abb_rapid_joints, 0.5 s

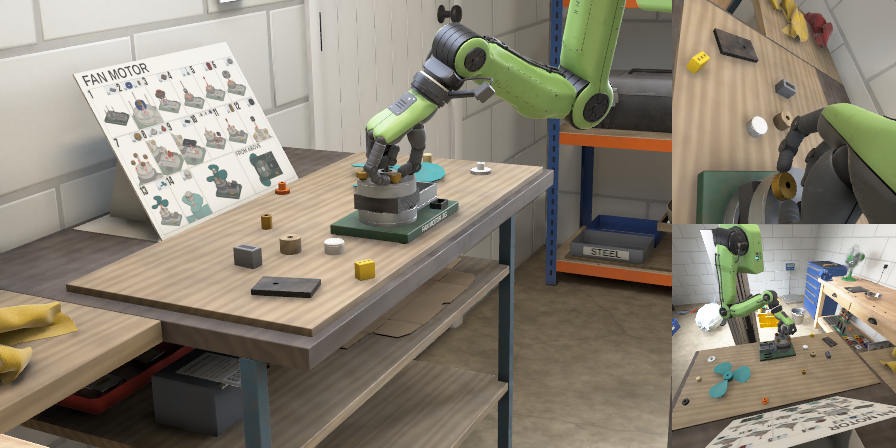R joints -9 17 128 -83 7, 411 -258 98, -1 -22 -98, 100 -5 0, 11, tips 10 28 107, 26 65 109, 7 44 69, -10 41 62. Torso joints 790. Base. Camera 1161 1062 491, -42 -86 -29, -89 45 -4
MoveAbsJ [-9.4,17.0,128.2,-82.9,6.7], vmax, fine, tool0;
g_MoveTo 11.2;
Set_thumb [10.1,28.3,106.8];
Set_index [25.7,65.0,108.6];
Set_middle [6.6,44.1,69.4];
Set_ring [-10.1,41.4,62.4];
Set_torso [790.0];
Set_base [0.0,0.0,0.0];

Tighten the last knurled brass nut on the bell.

g_MoveTo 0.0;
Set_thumb [10.7,38.1,105.5];
Set_index [26.2,54.3,106.5];
Set_middle [6.6,44.1,68.7];
Set_ring [-10.1,41.3,62.5];
